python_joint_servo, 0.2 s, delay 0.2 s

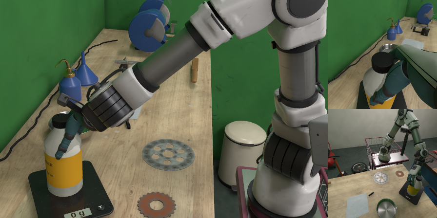R joints -52 17 -37 121 -61 37 156, 822 -44 158, 52 8 -85, 18 -98 2, 77, tips 14 -1 126, 21 90 125, 4 91 125, -13 87 122. Camera 541 660 666, 6 -87 -49, -99 -10 6
arm.servo_j([-0.915, 0.296, -0.652, 2.112, -1.063, 0.653, 2.728])
arm.gripper.move(0.077)
arm.move_thumb(0.014, -0.001, 0.126)
arm.move_index(0.021, 0.090, 0.125)
arm.move_middle(0.004, 0.091, 0.125)
arm.move_ring(-0.013, 0.087, 0.122)

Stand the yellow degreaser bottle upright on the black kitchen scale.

arm.servo_j([-0.913, 0.300, -0.652, 2.113, -1.064, 0.650, 2.731])
arm.gripper.move(0.062)
arm.move_thumb(0.016, 0.012, 0.127)
arm.move_index(0.021, 0.080, 0.125)
arm.move_middle(0.004, 0.087, 0.125)
arm.move_ring(-0.012, 0.086, 0.122)
